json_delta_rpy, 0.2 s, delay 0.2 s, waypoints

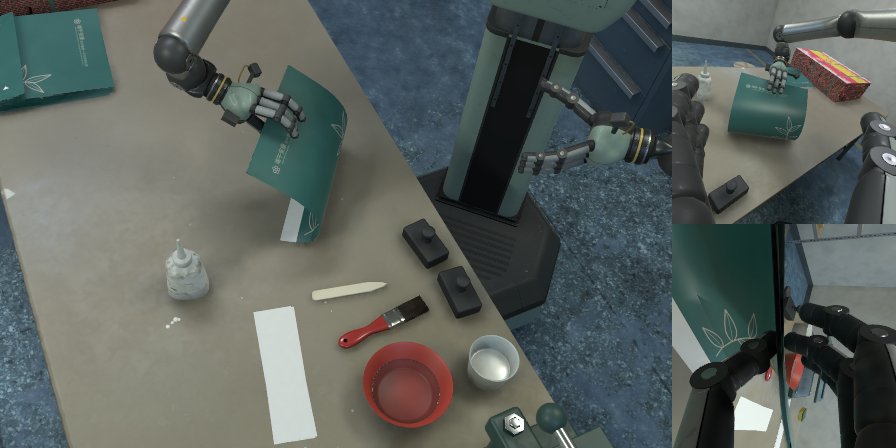R 397 -401 198, -7 91 -41, -3 41 91, 0, tips 0 -11 145, 23 21 147, 0 7 143, -23 22 147. L 397 52 422, 6 -100 -7, -96 -7 26, 126, tips 0 76 145, 23 -74 147, 0 -74 147, -23 -74 147. Camera 1350 3 1425, -53 -16 -83, -36 93 5

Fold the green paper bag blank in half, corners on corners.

{"right": {"position": {"x": 0.0, "y": 4.2, "z": -18.2}, "thumb": {"thumb_x": 0.0, "thumb_y": 6.1, "thumb_z": -2.5}, "index": {"index_x": 0.0, "index_y": -0.3, "index_z": 0.0}, "middle": {"middle_x": 0.0, "middle_y": -9.6, "middle_z": -4.6}, "ring": {"ring_x": 0.0, "ring_y": -0.8, "ring_z": 0.0}}, "left": {"position": {"x": 0.1, "y": -0.2, "z": -0.4}, "rotation": {"roll": -0.1, "pitch": 0.0, "yaw": 0.0}}}
